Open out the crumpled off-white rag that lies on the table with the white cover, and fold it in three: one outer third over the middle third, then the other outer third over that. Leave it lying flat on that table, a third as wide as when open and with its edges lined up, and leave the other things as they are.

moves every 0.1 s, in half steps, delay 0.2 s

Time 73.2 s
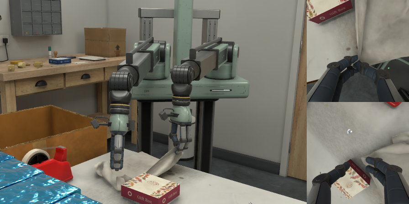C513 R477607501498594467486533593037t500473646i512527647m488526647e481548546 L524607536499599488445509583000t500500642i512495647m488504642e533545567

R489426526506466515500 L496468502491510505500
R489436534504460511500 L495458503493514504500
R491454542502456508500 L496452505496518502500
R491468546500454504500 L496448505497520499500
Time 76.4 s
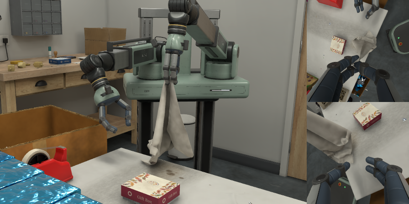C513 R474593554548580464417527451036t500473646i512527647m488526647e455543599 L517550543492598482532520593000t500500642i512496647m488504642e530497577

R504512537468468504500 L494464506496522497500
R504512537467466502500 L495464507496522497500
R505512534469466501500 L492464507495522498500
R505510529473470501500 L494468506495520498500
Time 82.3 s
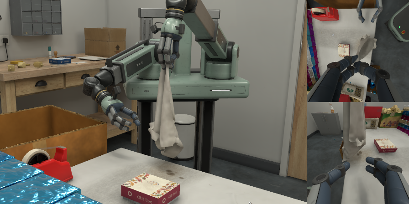C513 R483595565570544444440494420036t500473646i512527647m488526647e453562620 L514539545490597479556523580000t500500642i512496647m488504642e529488580

R498494496501488506500 L502496504496538493500
R498494496501486506500 L503496505495544491500
R498494496501486506500 L503498505497548490500
R500494496503486505500 L503498505497548490500
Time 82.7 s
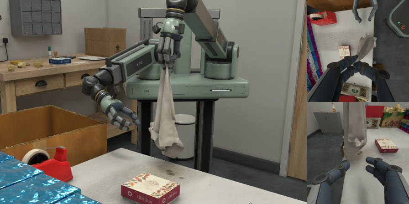C513 R483595565572545447443494418036t500473646i512527647m488526647e452561618 L514538546489597479566522571000t500499642i512496647m488504642e529488580

R500494496503486505500 L503496505497548490500
R500492496503486505500 L503496505495548491500
R500494496501486506500 L502496504495550491500
R501494497501486506500 L502498504497550490500
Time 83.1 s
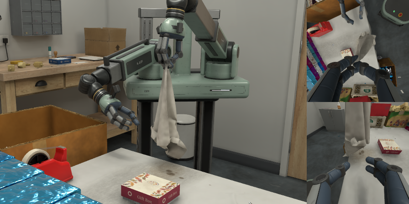C513 R482594564574548453450493414036t500473646i512527647m488526647e450560614 L514538546489597480584520551000t500499641i512496647m488504642e529488580

R500494496501486506500 L502498504497548490500
R500494496503486505500 L503496505497548490500
R500492496503486505500 L503496505495548491500
R500492496503484505500 L503496505495548491500
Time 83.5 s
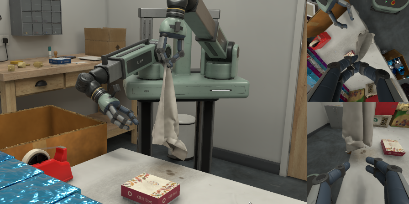C513 R482593564576551459457492410036t500473646i512527647m488526647e449558610 L514538547489598481595516526000t500499641i512496647m488504642e530487580

R500492496503484505500 L503496505497548490500
R502490495502484504500 L503496505497548490500
R502490495504484503500 L503496505497550490500
R502490495504484503500 L504496507497550490500
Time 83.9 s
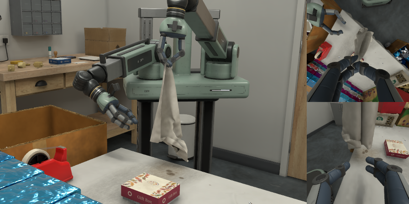C513 R482593563577554466465492407036t500473646i512527647m488526647e447556605 L514538548489598482599511500000t500499641i512496647m488504642e530487580

R502492495504484503500 L504496507497548490500
R502492495502484504500 L504496507497548490500
R502492495502484504500 L503496505497548490500
R502490495502484504500 L503496505497548490500
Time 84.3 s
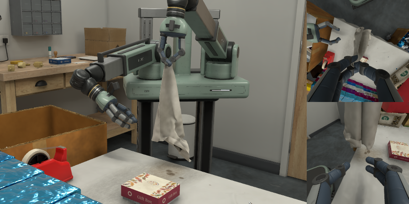C513 R482591563579555474473494404036t500473646i512527647m488526647e446554600 L515537549490598483596505472000t500499641i512496647m488504642e530487581

R502490495504484503500 L503496505497548490500
R502490495504484503500 L503496505497548490500
R502492495504484503500 L503496505497550490500
R503492494502484504500 L503496505496550493500
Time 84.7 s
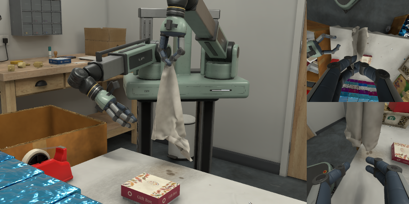C513 R482590562580557482482494402036t500473646i512527647m488526647e445553595 L515537549491598484585500448000t500499641i512496647m488504642e530486581

R503490494502484504500 L503496505496550493500
R504490495501484502500 L503498505496548493500
R504490495501484502500 L503498505498548492500
R504490495499484503500 L503498505498548492500
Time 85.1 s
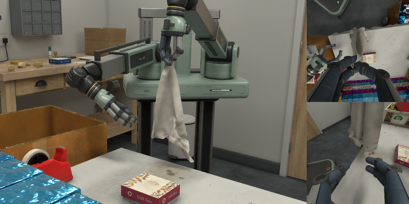C513 R483589561580559490491496401036t500473646i512527647m488526647e445551589 L515537550491598485568495427000t500499641i512496647m488504642e530486581

R504490495499484503500 L503498505498550492500
R504490495499484503500 L503498505499550494500
R504490495501484502500 L503498505499550494500
R504490495501484502500 L503496505499548494500
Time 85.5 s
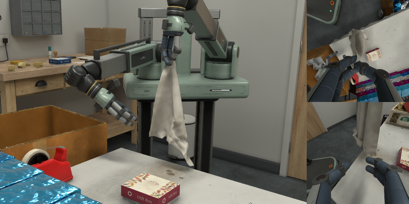C513 R483588560580560497500496400036t500473646i512527647m488526647e445550585 L515537551491599486546491411000t500499641i512496647m488504642e530486581

R504490495501486502500 L505496504496548493500
R503490494499486503500 L503496505496548493500
R503490494499486503500 L503498505496548493500
R504490495499486503500 L503498505499542494500
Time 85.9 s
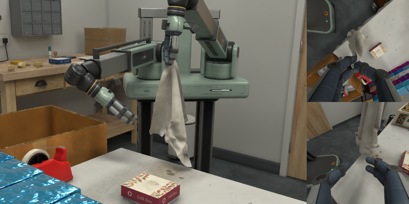C513 R483587560580560505508496400036t500473646i512527647m488526647e445548580 L515537552491599487520489403000t500499641i512496647m488503642e530485581

R504492495501488502500 L503498505500534496500
R504494498 L504498503500522496500
L503498501499512498500
hold
